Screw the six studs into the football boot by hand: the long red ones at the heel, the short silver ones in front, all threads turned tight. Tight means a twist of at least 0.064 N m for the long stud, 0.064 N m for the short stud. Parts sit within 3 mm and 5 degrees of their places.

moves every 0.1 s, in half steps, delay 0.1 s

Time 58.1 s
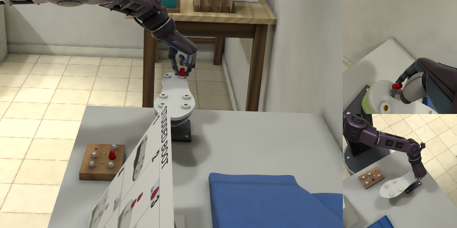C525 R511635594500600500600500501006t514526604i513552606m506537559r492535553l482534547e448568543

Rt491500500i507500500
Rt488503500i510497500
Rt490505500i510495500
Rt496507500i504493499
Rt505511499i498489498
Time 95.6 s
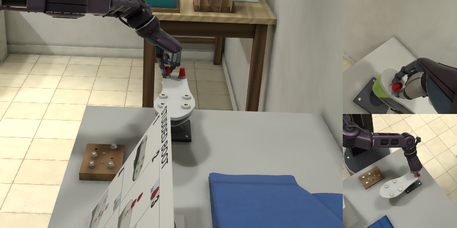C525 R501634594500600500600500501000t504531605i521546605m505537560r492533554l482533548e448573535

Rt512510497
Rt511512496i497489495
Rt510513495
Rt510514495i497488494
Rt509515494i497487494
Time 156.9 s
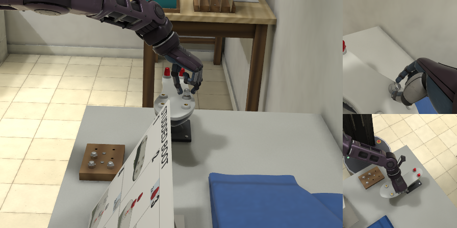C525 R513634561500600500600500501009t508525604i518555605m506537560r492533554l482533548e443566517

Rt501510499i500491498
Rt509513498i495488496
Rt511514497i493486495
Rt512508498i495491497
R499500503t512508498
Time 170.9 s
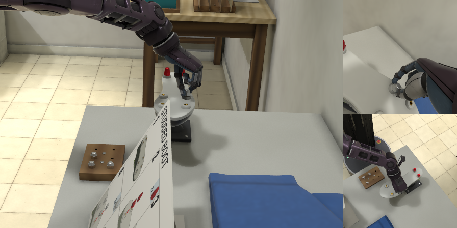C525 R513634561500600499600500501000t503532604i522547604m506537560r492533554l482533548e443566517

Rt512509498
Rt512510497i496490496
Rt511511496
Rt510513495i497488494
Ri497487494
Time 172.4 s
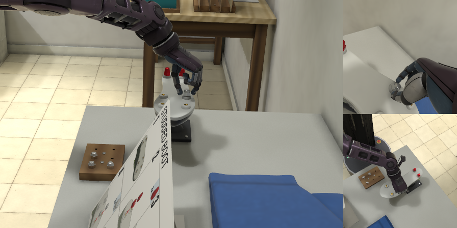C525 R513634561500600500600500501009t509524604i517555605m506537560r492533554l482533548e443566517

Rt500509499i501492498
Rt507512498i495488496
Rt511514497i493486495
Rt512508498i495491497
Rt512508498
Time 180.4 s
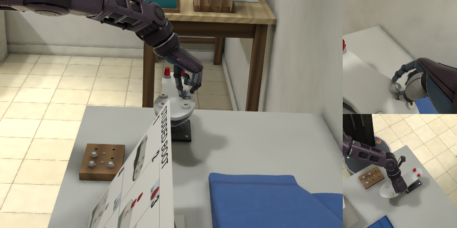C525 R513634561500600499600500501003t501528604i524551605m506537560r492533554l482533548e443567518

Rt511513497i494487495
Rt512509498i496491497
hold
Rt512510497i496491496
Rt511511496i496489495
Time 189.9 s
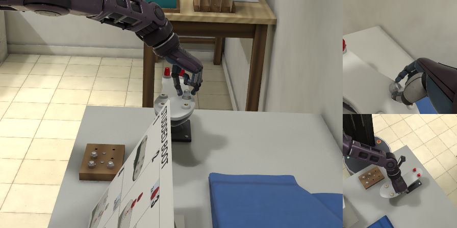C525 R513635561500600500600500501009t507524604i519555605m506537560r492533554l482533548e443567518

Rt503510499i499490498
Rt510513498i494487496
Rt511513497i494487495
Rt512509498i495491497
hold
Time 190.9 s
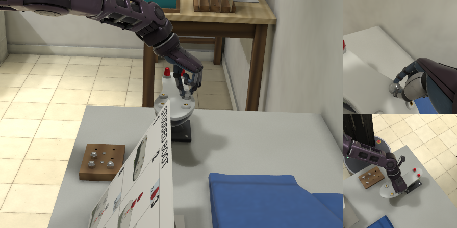C525 R513634561500600500600500501002t508529605i518549605m506537560r492533554l482533548e443567518

Ri498487495
hold
Rt502498499i498503500
Rt501495500i499505500
Rt499495500i500504500
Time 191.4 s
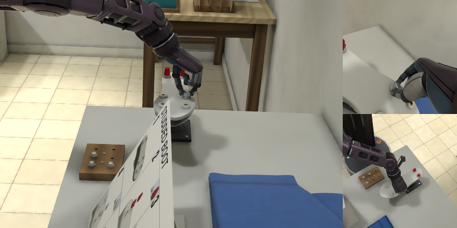C525 R513635561500600499600500501004t513528604i513552605m506537560r492533554l482533548e443567518

Rt495498500i504502500
Rt490502500i509499500
R498500501t488505500i511496500
Rt492507500i508494500
Rt500509499i501492498
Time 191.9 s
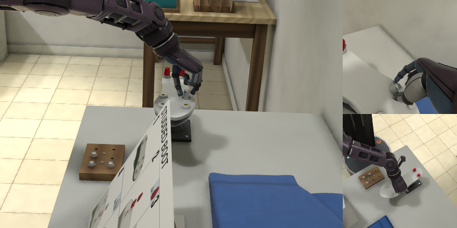C525 R513635561500600500600500501007t504525604i521554605m506537560r492533554l482533548e443567518

Rt508512498i495488497
Rt512514497i494486495
Rt512508499i495491497
Rt512508498
Ri496491496
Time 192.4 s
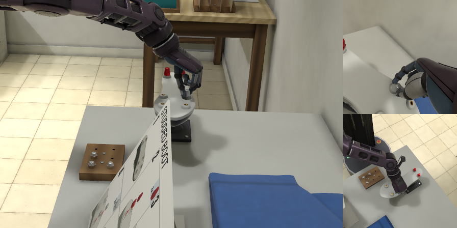C525 R513635561500600499600500501000t504532604i521547605m506537560r492533554l482533548e443567518

Rt511511496
Ri497489495
Rt510513495i497488495
Rt510514494
hold
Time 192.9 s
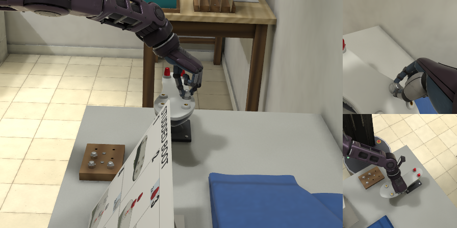C525 R513635561500600500600500501002t509529605i517550605m506537560r492533554l482533548e443567517

hold
Rt503499500i497502500
Rt503496500i497505500
Rt502496500i497505500
Rt498497500i502503500
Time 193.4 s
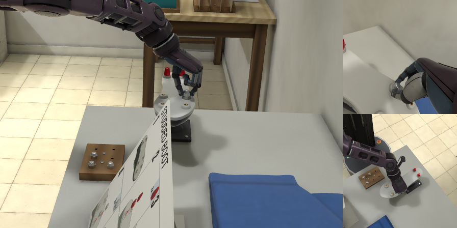C525 R513635561500600500600500501006t513526604i514553605m506537560r492533554l482533548e443567518

Rt492500500i507500500
Rt488504500i510496500
Rt489506500i510495500
Rt496508499i504493499
Rt505511498i498490497
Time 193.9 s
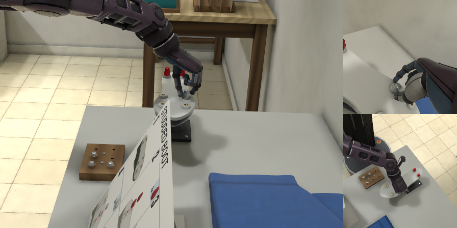C525 R513635561500600500600500501005t503527605i523552606m506537560r492533554l482533548e443567518

Rt511514497i494486495
Rt513509499i495490497
Rt512508499i495491497
Rt511509498
Rt511510496i496490495
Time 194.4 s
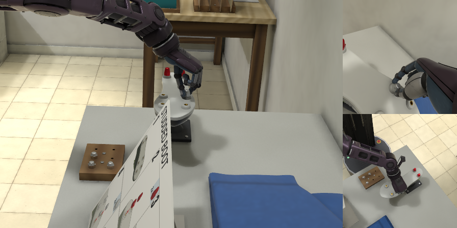C525 R513635561500600499600500501000t505531605i521548605m506537560r492533554l482533548e443567517

Rt510512496i496489495
Rt510513495
Rt510514495i497488495
Rt509515494i498487495
hold
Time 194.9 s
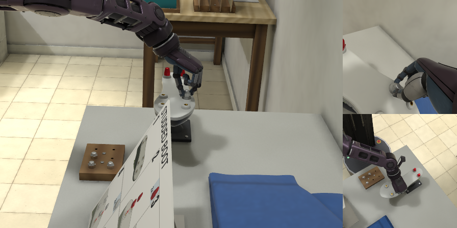C525 R513635561500600499600500501002t509529605i517550605m506537560r492533554l482533548e443567518

Rt503500500i498501500
Rt502497500i499503500
Rt501496500i499505500
Rt499497499i500503499
Rt494499499i505501499
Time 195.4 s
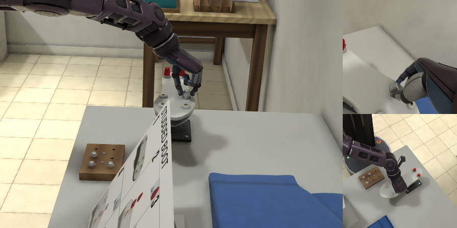C525 R513635561500600500600500501007t513526605i513554605m506537560r492533554l482533548e443567518

Rt489502500i509498500
Rt489505500i511495500
Rt493507500i507494500
Rt501510499i500491498
Rt509513498i495488497
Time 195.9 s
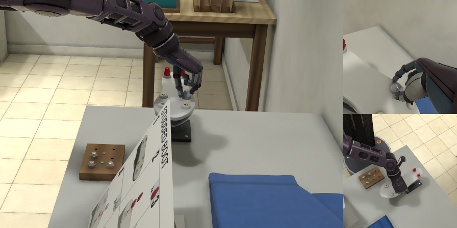C525 R513635561500600499600500501003t502528604i524551605m506537560r492533554l482533548e443567518

Rt511513497i493486495
Rt512508499i495491497
Rt512508498
Rt512510497
Ri497490495
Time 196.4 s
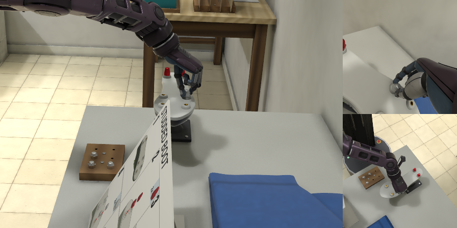C525 R513635561500600499600500501000t505530605i520548605m506537560r492533554l482533548e443567518

Rt510513495i496489495
Ri497488494
Rt509515494i498487495
hold
hold
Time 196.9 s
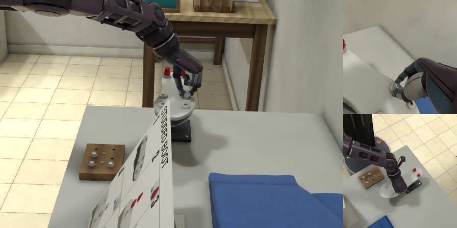C525 R513635561500600499600500501003t510528605i515550605m506537560r492533554l482533548e443567518

Rt502499499i499502500
Rt501495500i499505500
Rt500496500
Rt496497500i503503500
Rt491501500i508499500
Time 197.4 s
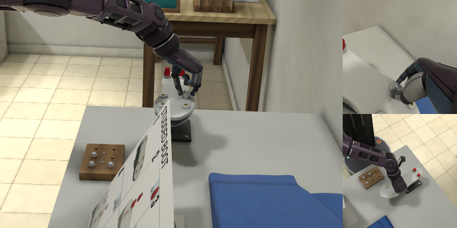C525 R513635561500600500600500501008t514525604i513555605m506537560r492533554l482533548e443567518

Rt488504500i511496500
Rt491506500i509494500
Rt498508499i503492499
Rt506512498i496489497
Rt511514497i494486495
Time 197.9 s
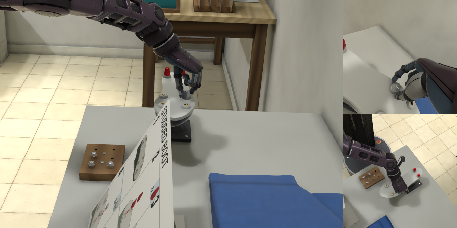C525 R513635561500600499600500501002t502529604i524550605m506537560r492533554l482533548e443567518

Rt512509499i495490497
Ri496491497
Rt512509498i496491496
Rt511511496i496490495
Rt511512495
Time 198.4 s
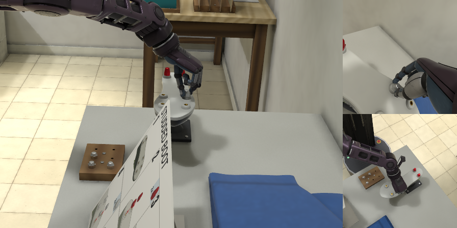C525 R513635561500600500600500501000t506530605i520548605m506537560r492533554l482533548e443567518

Ri496488495
Rt510514494
hold
hold
Rt505500500i498501500
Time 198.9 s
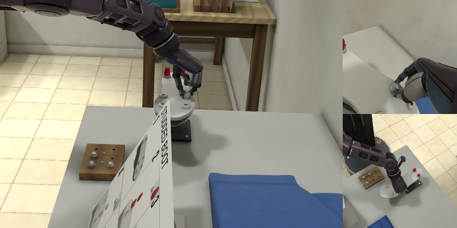C525 R513635561500600499600500501003t509528604i515550605m506537560r492533554l482533548e443567518

Rt504497500i497504500
Rt504495500i497506500
Rt500497500i501504500
Rt494499500i506501500
Rt489503500i510497500
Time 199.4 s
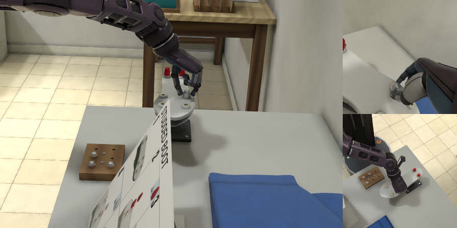C525 R513635561500600500600500501010t513524604i513555605m506537560r492533554l482533548e443567517

Rt489506500i510494500
Rt495507500i506493499
Rt503510499i499490498
Rt510513498i494487496
Rt511514497i493486495
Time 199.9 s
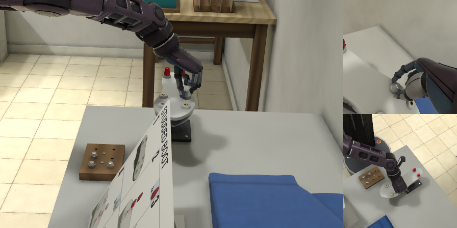C525 R513635561500600499600500501000t502530604i524548605m506537560r492533554l482533548e443567518

Rt512509498i495490496
Rt512510498
R498500501t512511496i497489495
Rt511512496
Rt511513495i496488494
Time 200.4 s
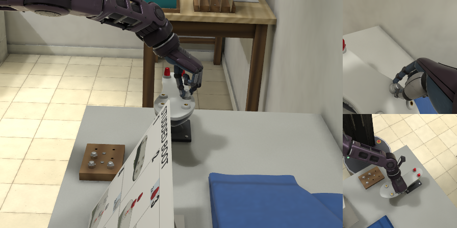C525 R513635561500600500600500501001t505530605i520549605m506537560r492533554l482533548e443567518

Rt511514495
hold
Rt511515495i499487495
hold
Rt508497500i497503500
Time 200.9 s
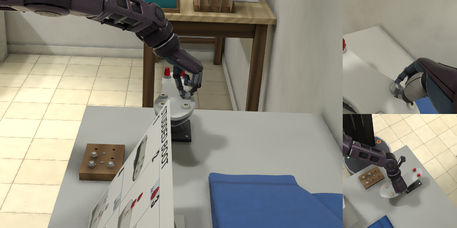C525 R513635561500600500600500501002t506529604i516550605m506537560r492533554l482533548e443567518

Rt508494500i498506500
R498498501500500500500t506495500
Rt497498500i504503500
Rt491502500i509499500
Rt488505500i511495500
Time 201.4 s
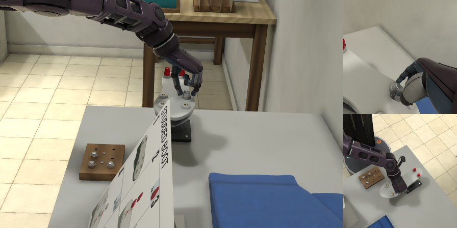C525 R513635561500600500600500501010t512524604i514556605m506537560r492533554l482533548e443567517

Rt492506500i508494500
Rt499509500i501491499
Rt507512499i495488497
Rt511514497i493486495
Rt513509498i495490496
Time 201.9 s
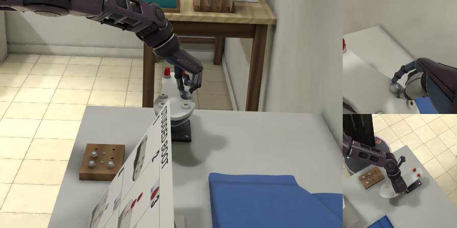C525 R513635561500600500600500501000t502531605i523548605m506537560r492533554l482533548e443567518

Rt513509498
Rt513510497i496490496
Rt512512496i495489495
hold
Rt511514495
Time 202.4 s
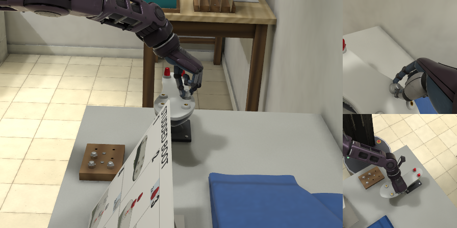C525 R513635561500600500600500501001t506529605i519549605m506537560r492533554l482533548e443567518

Ri498487495
Rt511515494
hold
Rt508499500i499502500
Rt507496500i499505500
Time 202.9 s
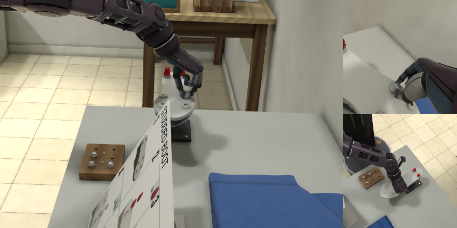C525 R513635561500600500600500501003t506528604i513550605m506537560r492533554l482533548e443567518

R496498501t506496500i499506500
Rt499497500i502503500
Rt492500500i507500500
Rt489504500i511497500
Rt490506500i510495500
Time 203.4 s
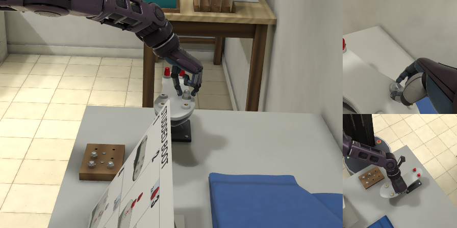C525 R513635561500600500600500501010t510524604i515555605m506537560r492533554l482533548e443567517

Rt496508500i504493499
Rt504511499i497489497
Rt511514497i494486495
Rt513509498i494489496
hold
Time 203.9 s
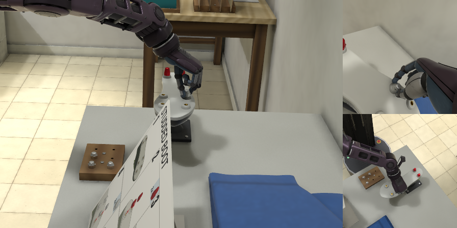C525 R513635561500600500600500501000t502532604i522547604m506537560r492533554l482533548e443567518

Rt513509498
Rt513510497
Rt513511496i497489495
Rt513512496i497488495
Rt513512496i497487495
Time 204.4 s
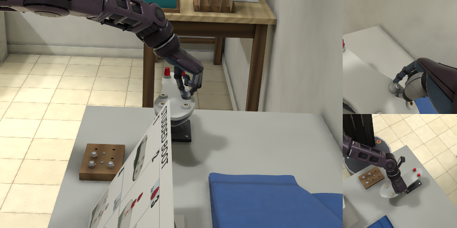C525 R513635561500600500600500501000t504531604i519549605m506537560r492533554l482533548e443567517

Rt513512496
hold
Rt509511496i499487495
Rt509505498i498493497
Rt510496500i498503499
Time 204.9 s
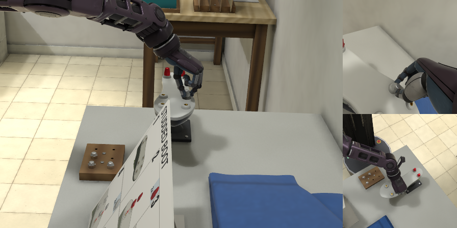C525 R513635561500600500600500501000t504531603i515549605m506537560r492533554l482533548e443567517

Rt510493501i499507500
Ri499506500
Rt503497500
Ri500501500
hold
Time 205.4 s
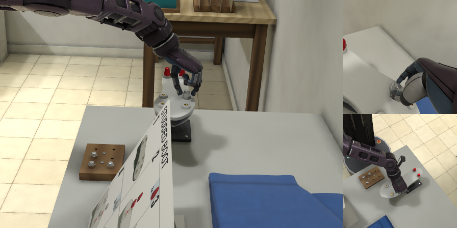C525 R513635562500600500600500501010t513524604i513556605m506537560r492533554l482533548e443567518

hold
Rt500500501m499500501r500500501l500500501
Rm499499503
Rt500497501i500502501m499500502l500500502
Rl500500501
hold
R499500503502490499500
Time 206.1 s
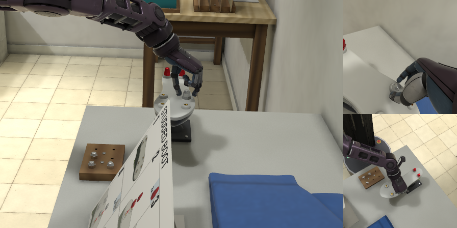C525 R513635561500600500600500501014t513521605i513558606m505537562r492533555l482533550e443567518

R499500503502476499500
R500498500500466500500
R500498500500464500500
R498498501499474498500
hold
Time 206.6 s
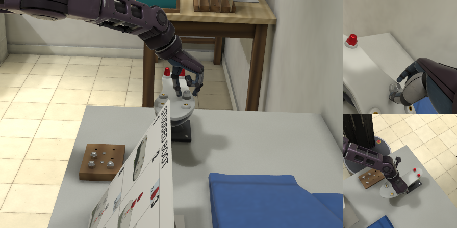C525 R513635561500600500597500523014t513521605i513558606m505537562r492533555l482533550e443568515

hold
hold
R499498503t500506500i500493500
hold
Rt500506500i500493500
Rt500505500i501492500
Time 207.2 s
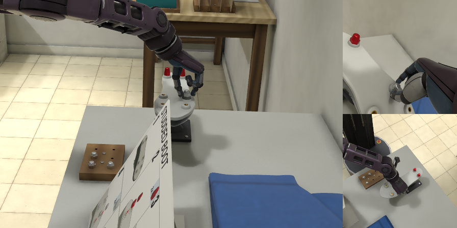C525 R513635561500600500597499525007t513525605i513553606m505537562r492533555l482533550e442568514

Rt500500499i501492500
Rt500505499i501493498
Rt501511496i502489495m500500498r500501498l500500498
Rt501517494i502484492m501500497r500500497l501500498
Ri502485493
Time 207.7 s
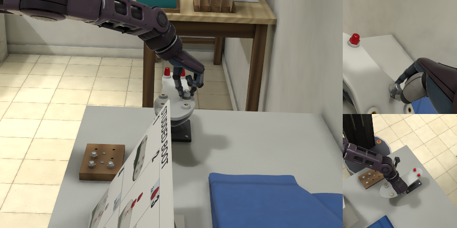C525 R514635561500600500597499525005t513526605i514550606m505537561r492534554l482533549e442568514

Rt501516495i503484494m500500497r500500498l501500498
Rr500500498
Rm500500497r500500498l500500498
hold
Rm500500498r500500498l500500498
R497498503500508500500m500500498r500500498
R497498503501520502500
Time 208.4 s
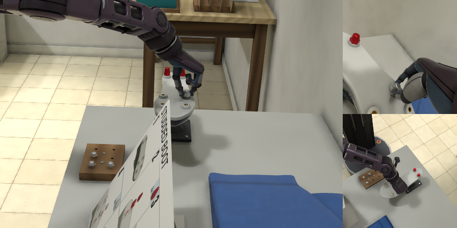C525 R513635561501600500597499525004t513527604i514550606m505537556r492533550l482533545e442568514

R497498503500530500500t502515495m500500498r499501498l500501499e504486516
R497498503500532500500
R497498503498534501500
R499498503498534501500
R499498503500534500500t505515495m500501499r500501499l500501499
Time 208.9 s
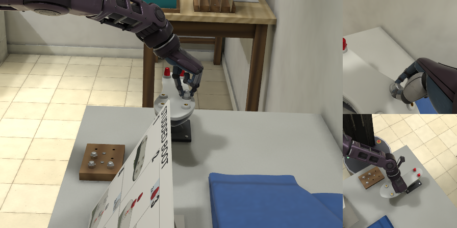C525 R513635561500600500600500499004t511527604i514550606m505537554r491534548l482534544e443566518

R496498501500532500500
R496498501500532500500
R496498501498534501500t508515495r500501500
R496498501498534501500
R496500501500532500500
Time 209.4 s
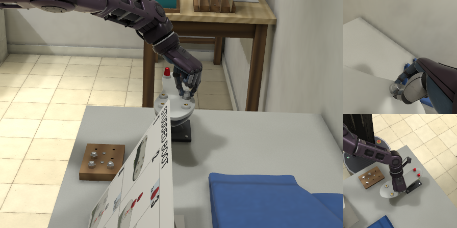C525 R513635561500600500596500472004t509528604i515549606m505538553r492535547l482535543e445566523

R496500501500526500500t511515495
R496498501500520500500
R496498501498514501500
R496498501498512501500
R497498503500512500500
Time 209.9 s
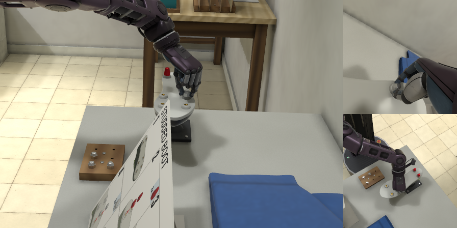C525 R513635561500600500589500455004t509527604i515549606m505538553r492536547l482535543e446567527

R497498503500512500500
hold
hold
R496494501t511514496
R496486501t505506499i500493498
